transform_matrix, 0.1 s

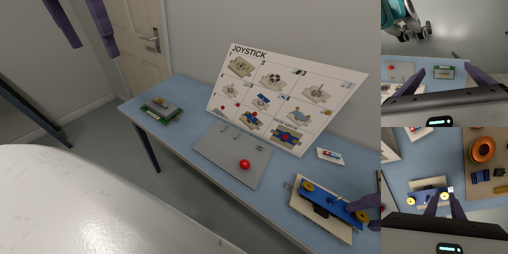R 371 -313 66, 0 0 -100, -50 -87 0, 33. L 355 415 330, 0 0 -100, 0 100 0, 128. Base. Camera 139 35 443, 59 30 -75, 45 -89 0
right matrix: 0.867 -0.499 -0.002 0.371 -0.499 -0.867 -0.003 -0.313 -0.001 0.003 -1.000 0.066; gripper: 0.033
left matrix: -1.000 -0.002 0.000 0.355 -0.002 1.000 -0.001 0.415 0.000 -0.001 -1.000 0.330; gripper: 0.128
base: 0.000 0.000 0.000

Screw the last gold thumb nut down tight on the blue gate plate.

right matrix: 0.892 -0.453 -0.002 0.371 -0.453 -0.892 -0.003 -0.313 -0.001 0.003 -1.000 0.065; gripper: 0.012
